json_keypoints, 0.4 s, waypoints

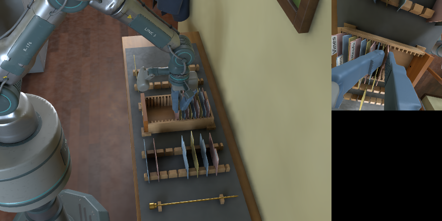R 581 -49 109, -1 1 -100, -99 13 1, 8. Base. Camera 305 -898 1041, 18 66 -73, 97 -26 1
{"arm": {"points": [582.5, -49.6, 228.6, 594.8, -50.4, 108.4, 567.0, -46.8, 108.8]}, "base": [0.0, 0.0, 0.000]}

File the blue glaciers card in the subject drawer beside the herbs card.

{"arm": {"points": [474.0, -153.9, 254.1, 486.7, -155.6, 133.9, 458.0, -151.9, 134.3]}, "base": [0.2, 0.0, 0.000]}
